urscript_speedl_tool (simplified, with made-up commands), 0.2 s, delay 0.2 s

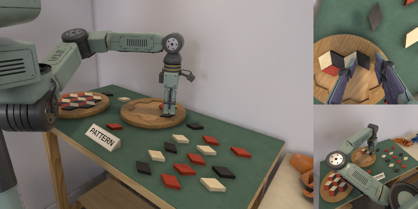R 63 341 799, 0 100 0, -17 0 -98, 42. Base. Camera 1270, 1 38 92, 100 -3 0

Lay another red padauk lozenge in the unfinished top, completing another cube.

speedl(in_tool([0.197, 0.128, -0.002, 0.00, 0.00, 0.00]), a=5)
rq_move(165)
set_base([0.000, 0.000, 0.00])
